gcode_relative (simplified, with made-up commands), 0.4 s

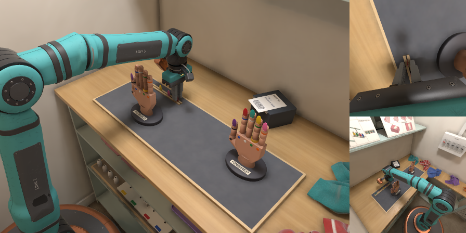R 645 205 894, 0 -1 -100, -96 -29 0, 14. Camera 224 -632 1604, 33 68 -66, 90 -44 0

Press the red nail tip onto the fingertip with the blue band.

G91 G1 X0.1 Y0.1 Z0.6 A0.0 B0.0 C0.0 S0.4
